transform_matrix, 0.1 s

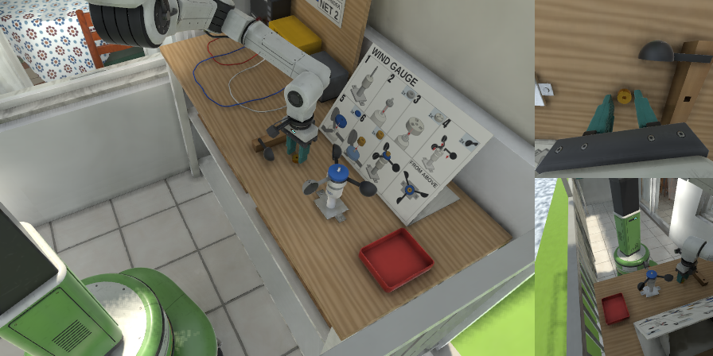R 633 -169 30, 0 0 -100, 10 99 0, 37. Base. Camera 8 -614 842, 47 42 -77, 67 -74 0
matrix: -0.995 0.102 -0.001 0.633 0.102 0.995 0.001 -0.169 0.001 0.001 -1.000 0.030; gripper: 0.037
base: 0.000 0.000 0.000

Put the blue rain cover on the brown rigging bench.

matrix: -0.977 0.214 -0.001 0.631 0.214 0.977 0.001 -0.175 0.001 0.001 -1.000 0.081; gripper: 0.066
